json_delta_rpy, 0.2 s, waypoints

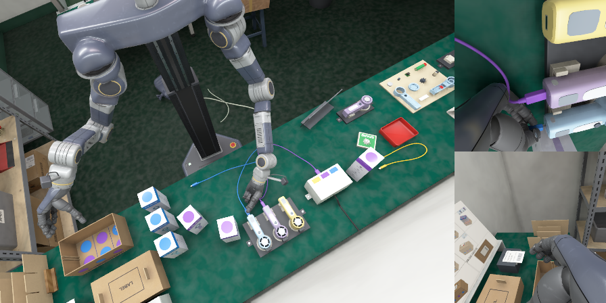R 427 -519 392, 71 -2 -71, -3 -100 0, 93, tips 15 -7 124, 21 101 125, 3 100 125, -13 101 122, -27 98 106. L 550 45 39, 60 -79 -11, 9 -7 99, 0, tips 15 -37 124, 17 -54 125, 5 -40 111, -10 -41 57, -21 -40 52. Base. Camera 766 -14 1111, -44 7 -90, 39 91 -12

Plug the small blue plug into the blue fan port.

{"right": {"position": {"x": 0.6, "y": 0.9, "z": -0.2}, "rotation": {"roll": -0.1, "pitch": 0.0, "yaw": 0.0}, "thumb": {"thumb_x": 0.1, "thumb_y": -0.2, "thumb_z": 0.0}, "index": {"index_x": -0.1, "index_y": 0.0, "index_z": 0.0}, "middle": {"middle_x": 0.1, "middle_y": 0.3, "middle_z": 0.0}, "little": {"little_x": -0.5, "little_y": 2.7, "little_z": -1.1}}, "left": {"position": {"x": 3.8, "y": 2.3, "z": 1.1}, "rotation": {"roll": 0.0, "pitch": -0.2, "yaw": 0.3}, "thumb": {"thumb_x": 2.5, "thumb_y": -16.3, "thumb_z": -6.0}, "index": {"index_x": 2.7, "index_y": 15.9, "index_z": -6.9}, "middle": {"middle_x": 0.0, "middle_y": -3.5, "middle_z": 3.5}, "ring": {"ring_x": -0.3, "ring_y": -0.5, "ring_z": 0.6}, "little": {"little_x": 0.4, "little_y": -0.1, "little_z": -0.1}}, "base": {"forward": 0.3, "left": 0.0, "turn_left": 0.0}}
